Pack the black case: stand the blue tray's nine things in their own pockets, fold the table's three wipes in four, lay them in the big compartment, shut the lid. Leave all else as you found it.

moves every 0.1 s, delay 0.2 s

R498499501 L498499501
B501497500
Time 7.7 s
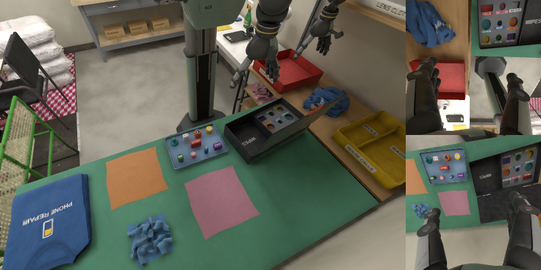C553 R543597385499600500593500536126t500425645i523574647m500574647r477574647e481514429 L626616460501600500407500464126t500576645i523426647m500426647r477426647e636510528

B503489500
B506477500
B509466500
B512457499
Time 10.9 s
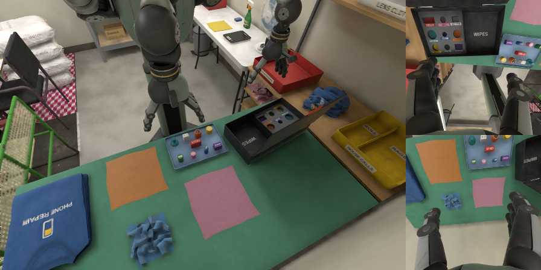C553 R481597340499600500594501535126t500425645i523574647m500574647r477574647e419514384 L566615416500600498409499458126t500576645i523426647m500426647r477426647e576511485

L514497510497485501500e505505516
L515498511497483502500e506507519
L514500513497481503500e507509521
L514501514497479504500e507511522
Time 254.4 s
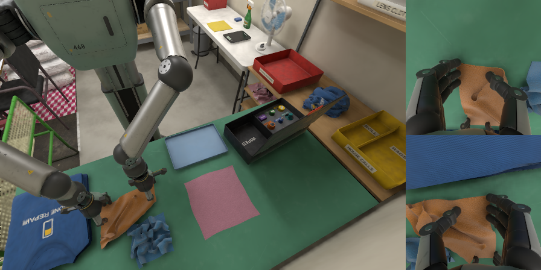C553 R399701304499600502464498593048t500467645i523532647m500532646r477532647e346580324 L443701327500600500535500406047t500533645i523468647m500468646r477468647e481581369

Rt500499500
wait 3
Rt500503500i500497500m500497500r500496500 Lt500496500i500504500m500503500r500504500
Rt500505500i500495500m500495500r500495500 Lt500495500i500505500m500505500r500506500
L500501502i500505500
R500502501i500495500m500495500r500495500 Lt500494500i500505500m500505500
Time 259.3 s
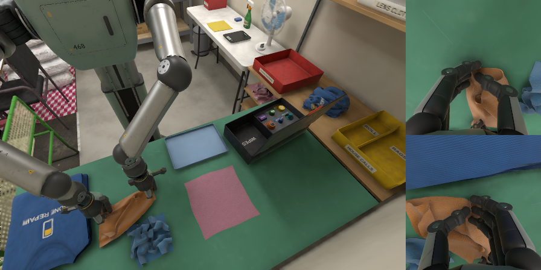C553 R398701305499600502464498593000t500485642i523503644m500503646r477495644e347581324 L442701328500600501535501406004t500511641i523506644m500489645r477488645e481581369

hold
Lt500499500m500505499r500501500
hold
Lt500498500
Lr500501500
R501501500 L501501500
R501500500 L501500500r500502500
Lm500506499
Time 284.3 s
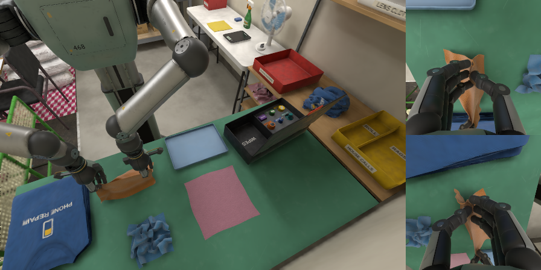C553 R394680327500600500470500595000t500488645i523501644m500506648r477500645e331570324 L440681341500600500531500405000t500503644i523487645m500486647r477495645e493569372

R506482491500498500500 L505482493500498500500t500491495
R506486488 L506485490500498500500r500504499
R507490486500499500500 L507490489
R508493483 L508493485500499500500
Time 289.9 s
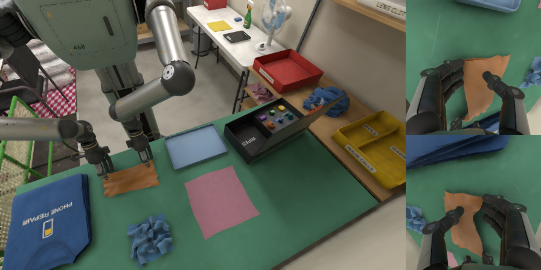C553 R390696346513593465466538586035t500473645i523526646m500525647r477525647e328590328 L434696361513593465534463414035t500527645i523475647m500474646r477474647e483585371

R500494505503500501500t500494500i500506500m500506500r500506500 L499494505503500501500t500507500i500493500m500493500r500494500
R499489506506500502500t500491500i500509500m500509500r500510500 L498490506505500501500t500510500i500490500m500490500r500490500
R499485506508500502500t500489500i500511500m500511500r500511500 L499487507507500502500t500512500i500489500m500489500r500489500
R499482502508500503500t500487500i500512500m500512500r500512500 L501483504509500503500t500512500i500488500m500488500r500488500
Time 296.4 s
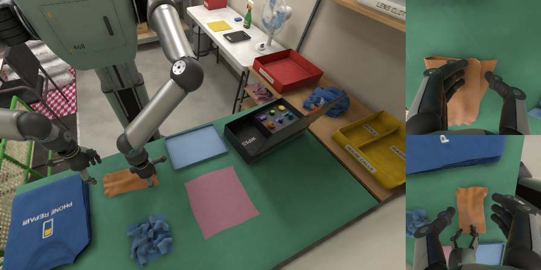C553 R390672336500600500464500593070t500455645i523542647m500542647r477542647e325568325 L441700341499600504536504407038t500531645i523482645m500475649r477477648e489584373

Li500504500r500505499
Li500505499m500505499r500505499
Lt500497499i500497501m500507497r500500499
L501501499t500494500
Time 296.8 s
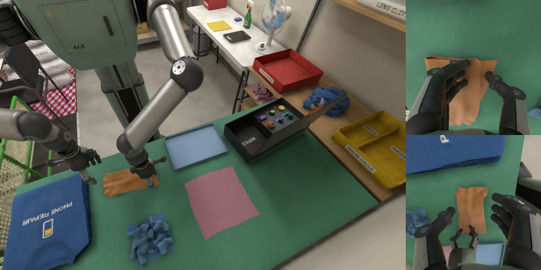C553 R390672336501600500464500593070t500455645i523542647m500542647r477542647e325568325 L441700341499600504536505407037t500531645i523487645m500477649r477484647e489584373

L501501498t500491500i500495502
L501500499t500494500i500498501m500501500r500501500
L501500499t500496499i500503500m500503500r500505499
L501501499t500492497i500507499m500507499r500508498
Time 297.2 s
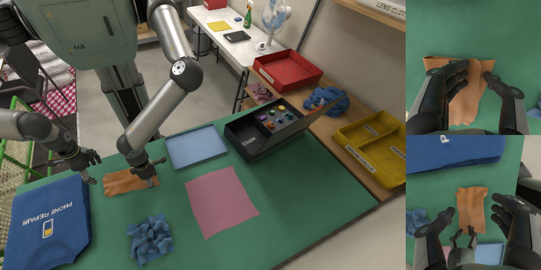C553 R390672336500600500464500593070t500455645i523542647m500542647r477542647e325568325 L441700340499600504536504407026t500526645i523484646m500483646r477483647e489584372

L501500499t500490496i500508498m500508498r500509498
L501500499t500490497i500507498m500507498
L502499498t500494498r500505499
Lt500498500i500502500m500502500r500502500
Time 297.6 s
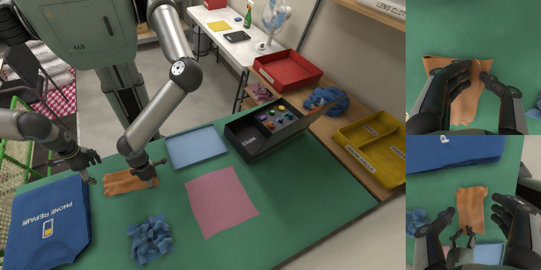C553 R390672336500600500464500593070t500455645i523542647m500542647r477542647e325568325 L441701339499600504536504407012t500519643i523490645m500489645r477491645e488584372

L501499500t500502501r500501501
Lt500503502i500499501m500500501r500499501
Lt500504502i500499501r500499501
Li500499501m500499501
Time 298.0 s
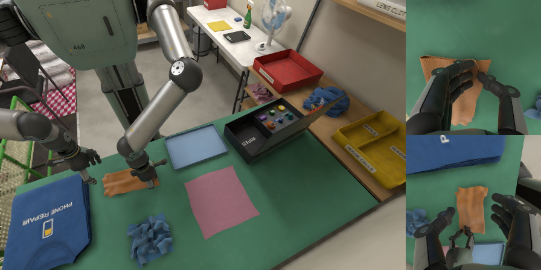C553 R390672336500600500464500593070t500455645i523542647m500542647r477542647e325568325 L442701338499600504536505407007t500516642i523492645m500491645r477494645e488584372

Lt500503501
L500498501r500499501
L500493501t500502501
L500487501t500502501
L501484502501500501500t500498501i500492501m500493501r500491501
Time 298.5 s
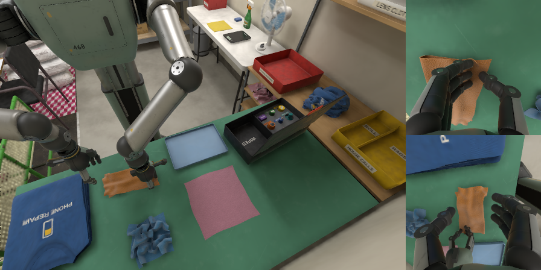C553 R390672336500600500464500593070t500455645i523542647m500542647r477542647e325568325 L442700338499600504536505407011t500519644i523491646m500491646r477493646e488584372

L501485502t500499501m500492501r500491500
L501490501
Lt500499500
hold
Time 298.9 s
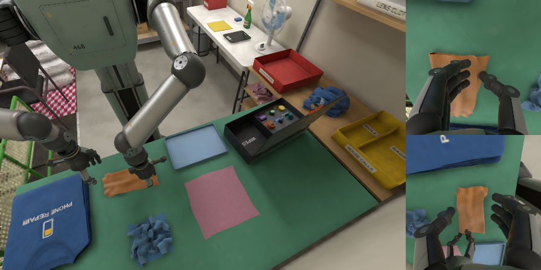C553 R390672336500600500464500593070t500455645i523542647m500542647r477542647e325568325 L442694338498600505536505407017t500519645i523485647m500485647r477486647e490580372

hold
R499498500 L498498502500496500500t500503500i500497500m500497500r500497500
R498498500 L496497502499492499500t500506500i500493500m500494500r500493500
R496498499 L494495502499489499500t500510500i500490500m500491500r500490500
R495498499 L493494502499487500500t500511500i500488500m500489500r500488500
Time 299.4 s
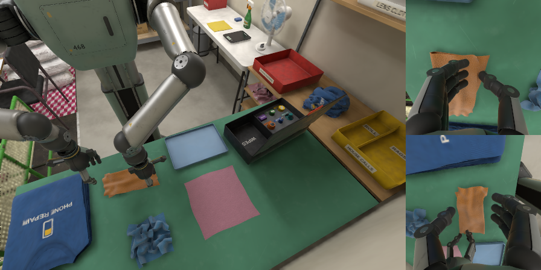C553 R390671335500600500464500593070t500455645i523542647m500542647r477542647e325568325 L441694338498600505538506408019t500519645i523483647m500482647r477483646e491580372

R495497498 L493494502499485500500t500512500i500488500m500488500r500488500
R495497498 L493494503500485499500t500513500i500488500m500488500r500488500
R495498498 L492494503500485499500i500491500m500490500r500491500
R495498498 L492494503499485499500
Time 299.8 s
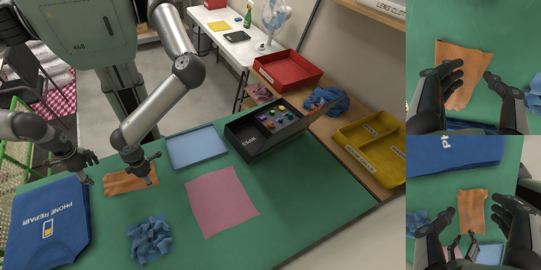C553 R388671334501600500464500593070t500455645i523542647m500542647r477542647e322568326 L438692339498600503556504417040t500530645i523471647m500471647r477471647e491581373

R495497498 L492494503499485499500
R495497499 L492494503499485499500
R495497499 L492494502499485500500
R495497498500500501500 L493494502499485500500
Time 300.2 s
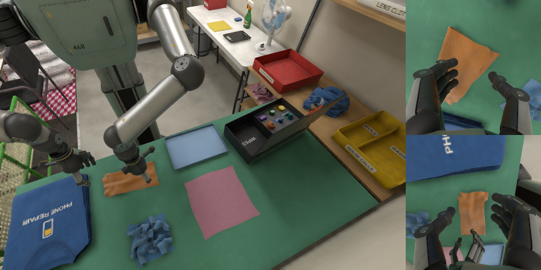C553 R385670333501600500464500593070t500455645i523542647m500542647r477542647e319567327 L434689339499600502575502434059t500539645i523463647m500462647r477462647e489582372

R495497498 L493494503500485499500e495499498
R495498498 L492494503500485499500
R495498499 L492493502499485499500
R495498499 L493494503499485499500
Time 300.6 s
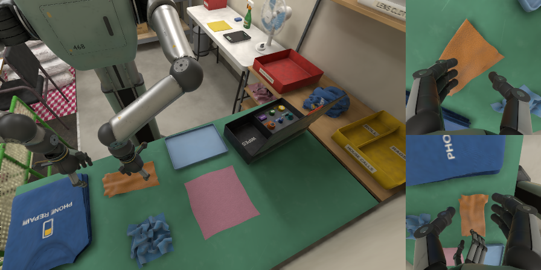C553 R383669331500600500464500593070t500455645i523542647m500542647r477542647e318566327 L431687340499600501587502451059t500539645i523462647m500462647r477462647e488583372

R495497499 L493495503499486500500
R495497498 L493497503500486500500
R495497498 L492500502500485500500
R495498498 L492502502500485500500e490501497
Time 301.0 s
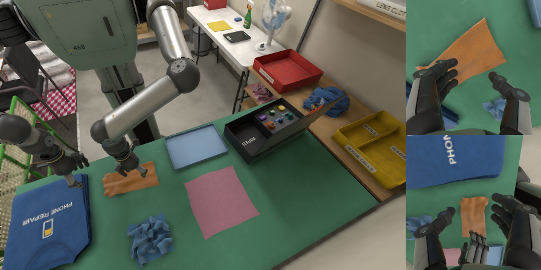C553 R380668330500600500464500593070t500455645i523542647m500542647r477542647e314566328 L427684340500600500597500474060t500539645i523462647m500462647r477462647e486584371

R495498498 L492503503500485500500e490496496
R495497498 L492503502499485500500e493499498
R495497499 L492503503499485500500
R495497499 L493503503500485500500
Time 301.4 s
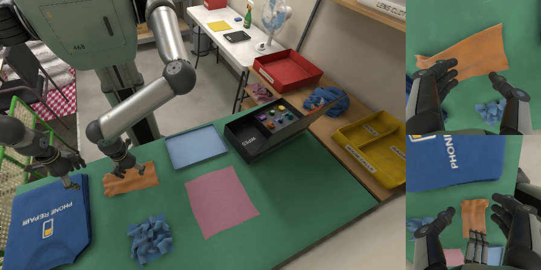C553 R378668329500600500464500593070t500455645i523542647m500542647r477542647e312565329 L424685341500600500600500495060t500539645i523462647m500462647r477462647e483584370

R495497498 L493504503500485501500
R496497498 L493504502500485501500
R496498499 L493503503500487500500
R496498499 L494502502499488500500
